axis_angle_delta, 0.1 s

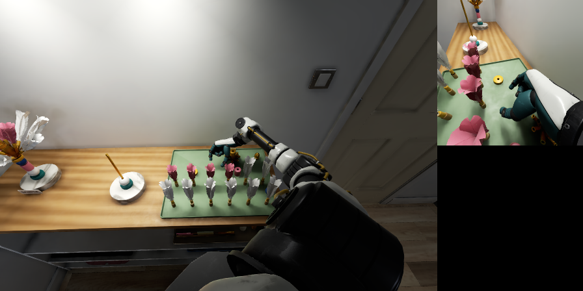R 430 -443 888, -9 53 -84, 99 16 0, 32, tips 15 14 125, 15 79 125, 7 43 74, -10 41 66, -22 39 59. Base. Head -46 46. Camera 47 -64 1551, 49 -50 -72, -72 -70 0

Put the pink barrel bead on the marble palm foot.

position: -4.1 -3.8 -0.5; rotation: 0.05 0.00 1.00 1.5; gripper: 3.2; thumb: 0.0 0.0 0.0; index: 0.0 0.0 0.0; middle: 0.0 0.0 0.0; ring: 0.0 0.0 0.0; little: 0.0 0.0 -0.1
base: 0.0 0.0 0.0
head: 0.1 0.0
